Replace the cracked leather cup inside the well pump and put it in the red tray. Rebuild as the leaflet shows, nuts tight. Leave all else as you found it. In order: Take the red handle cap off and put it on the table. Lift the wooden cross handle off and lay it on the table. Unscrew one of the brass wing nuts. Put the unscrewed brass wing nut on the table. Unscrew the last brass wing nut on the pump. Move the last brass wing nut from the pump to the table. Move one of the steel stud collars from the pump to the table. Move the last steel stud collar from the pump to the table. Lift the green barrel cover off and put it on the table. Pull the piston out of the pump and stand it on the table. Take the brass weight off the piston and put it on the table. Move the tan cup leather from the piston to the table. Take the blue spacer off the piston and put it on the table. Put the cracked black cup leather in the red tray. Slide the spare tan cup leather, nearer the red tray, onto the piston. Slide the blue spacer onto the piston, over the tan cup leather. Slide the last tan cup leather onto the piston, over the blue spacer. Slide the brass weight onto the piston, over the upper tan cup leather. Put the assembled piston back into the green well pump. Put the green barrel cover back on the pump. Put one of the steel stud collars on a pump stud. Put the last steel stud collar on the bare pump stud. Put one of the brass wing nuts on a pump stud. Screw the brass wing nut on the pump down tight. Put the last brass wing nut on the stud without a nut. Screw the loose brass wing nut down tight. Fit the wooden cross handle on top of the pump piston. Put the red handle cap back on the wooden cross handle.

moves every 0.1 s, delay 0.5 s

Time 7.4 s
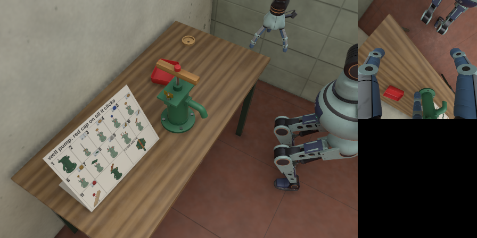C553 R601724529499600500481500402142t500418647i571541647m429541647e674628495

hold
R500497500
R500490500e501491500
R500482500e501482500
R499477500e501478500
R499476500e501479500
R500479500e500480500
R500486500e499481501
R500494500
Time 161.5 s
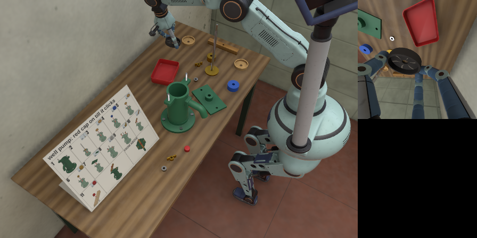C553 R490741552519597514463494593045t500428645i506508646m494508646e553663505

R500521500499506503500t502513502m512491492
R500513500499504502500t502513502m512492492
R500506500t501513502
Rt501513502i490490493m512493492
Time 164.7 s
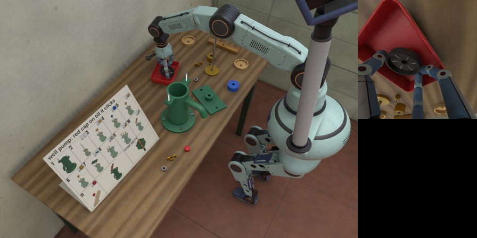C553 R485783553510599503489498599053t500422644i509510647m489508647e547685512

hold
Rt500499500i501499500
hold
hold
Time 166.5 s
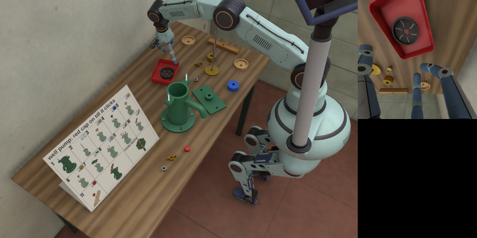C553 R489761564514598515455493589071t500400637i513508647m486507647e551675512

R511508527504483496500
R511510525504483497500
R511512524505483497500
R510514523505483496500
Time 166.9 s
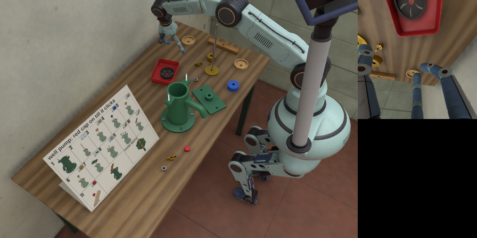C553 R493759576514596526433490573071t500400637i513508647m486507647e554673515

R509516523504483496500
R510518523504483497500
R510520521504483497500
R509519519504483497500
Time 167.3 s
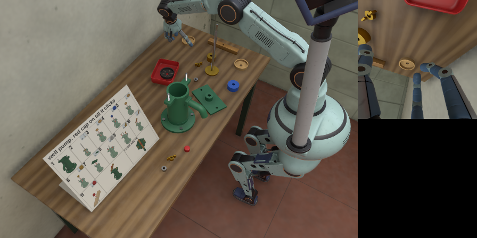C553 R498763588511593535415491553071t500400637i513508647m486507647e556673518

R509520518504483496500
R508518516504485497500
R506515512503489498500
R503509507502493499500
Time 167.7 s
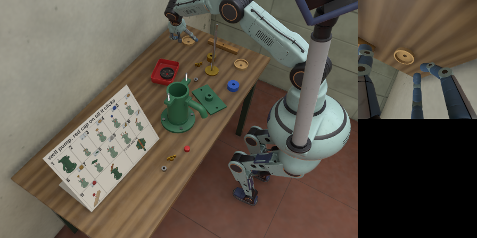C553 R502770598506590543404493528071t500400637i513508647m486507647e558675522

R502505504
hold
R500500500500500500500
hold
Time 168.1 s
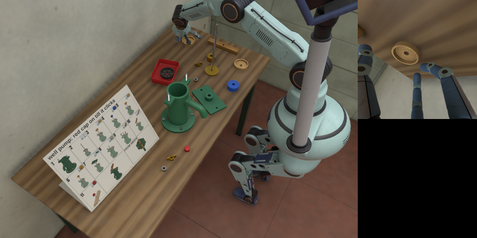C553 R506778606500587549400497504071t500400637i513508647m486507647e560678525

Rt500510506i494496500m507497500
hold
hold
hold
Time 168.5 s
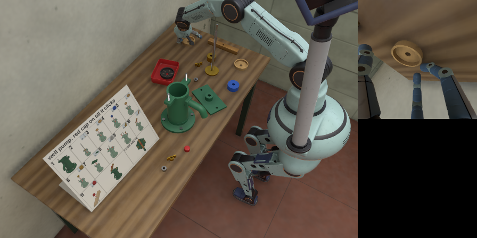C553 R506780607498587550400498500071t500400637i513508647m486507647e560678526

hold
hold
hold
hold
hold
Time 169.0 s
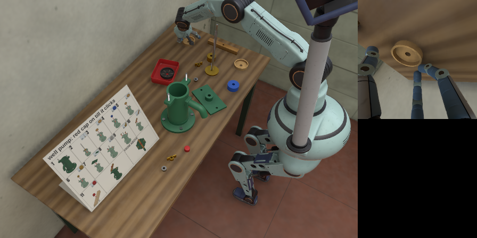C553 R506780607498587550400498500056t500410643i508504647m493504647e560678526

hold
R496503503
R493507505
R495512504
R498514503
R501512501
R503508500
hold
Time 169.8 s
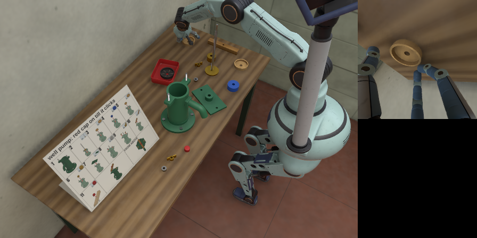C553 R504782608498587550400498500056t500410643i508504647m493504647e559681527

hold
hold
hold
Rt500511503i497498500m504498499
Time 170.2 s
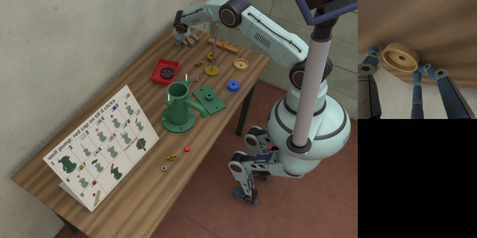C553 R504786609498587550400498500055t500410643i507504647m493504647e559685528

Rt500518504
Rt500519503
R500501501t500513502i495496497m505497497
Rt500514503i492492494m512492493
Rt500516503i487489490m517489488
R500500500
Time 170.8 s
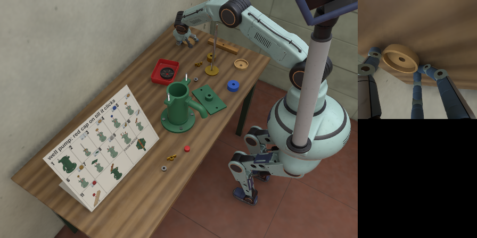C553 R505786609498587550400498500049t500419645i506505647m493505648e559685528

R500491500i488491491m514491491
R500479500
R500464499500503500500t500515503
R501455498500506500500t500515503
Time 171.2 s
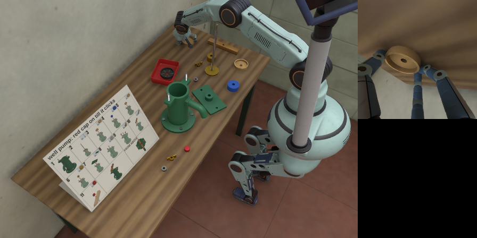C553 R505786609498587550400498500045t500423645i505505647m493505648e559685528

R502451496500507500500
R504450493500508499500
R506451490500508499500
R508451487500508500500
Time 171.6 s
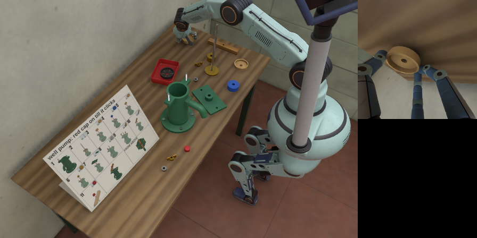C553 R505777609499587550400498502043t500425646i505505647m494505647e560679526

R511454483500507500500
R513455480500507500500
R515458476500508499500
R516461473500508499500
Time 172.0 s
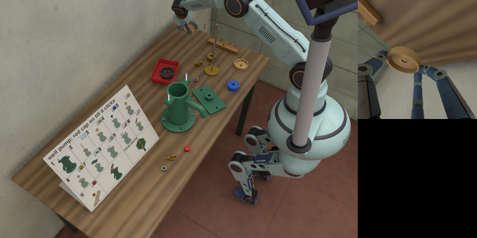C553 R507756606505587550401498513043t500426646i505505647m494505647e563666521

R518463471500507500500
R520466469499507500500
R520469467499508499500
R521470464500508499500
